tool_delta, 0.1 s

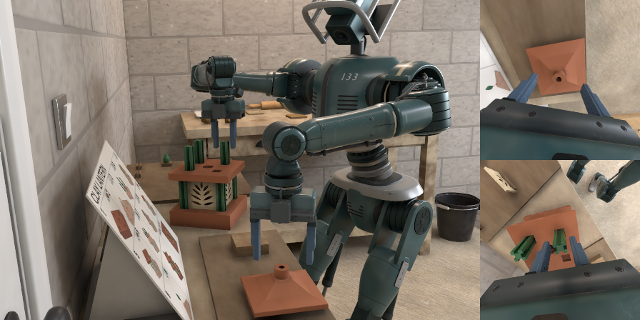R -50 276 1285, 0 100 0, 96 0 -27, 38. L 68 376 789, -1 100 0, 98 1 -22, 84. Base. Camera 479, -1 24 97, 100 3 0

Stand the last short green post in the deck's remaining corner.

R505497478 L500500500
